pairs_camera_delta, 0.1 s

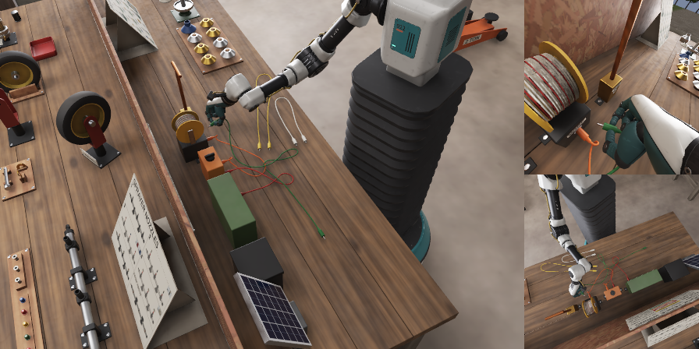R -185 -192 1770, -12 84 53, -64 -47 61, 2, tips 18 34 107, 19 57 108, 7 45 63, -10 43 57, -22 42 52. Base. Camera 1313, -5 -63 -78

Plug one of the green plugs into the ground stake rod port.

position x=+0 y=+0 z=+0 rotation rx=+0.1 ry=+0.0 rz=+0.0 grip=-2 thumb thumb_x=+0 thumb_y=+5 thumb_z=-2 index index_x=+1 index_y=-5 index_z=-2 middle middle_x=+0 middle_y=-1 middle_z=+0 ring ring_x=+0 ring_y=+0 ring_z=+0 little little_x=+0 little_y=+0 little_z=+0 | base forward=+1 left=-6 turn_left=-0.6
